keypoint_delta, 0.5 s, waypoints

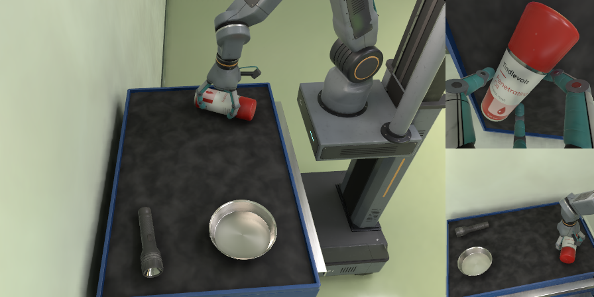R -8 738 850, -13 99 4, -36 0 -93, 86, tips 0 -55 147, 42 24 147, -42 24 147. Camera 1737, 0 74 67, 100 0 0

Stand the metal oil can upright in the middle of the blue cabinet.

R500502500486500464513500535t500515499i479488495m521488495
